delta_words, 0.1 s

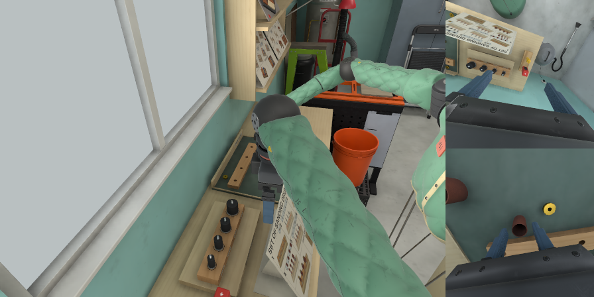R 165 992 1315, 0 100 0, -31 0 -95, 51. L 81 474 449, 0 100 0, -26 0 -97, 110. Base. Camera 1058, -4 59 81, 100 6 0

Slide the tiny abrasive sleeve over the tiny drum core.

R down 17 near 1 tipaway 0 L left 1 B500500500
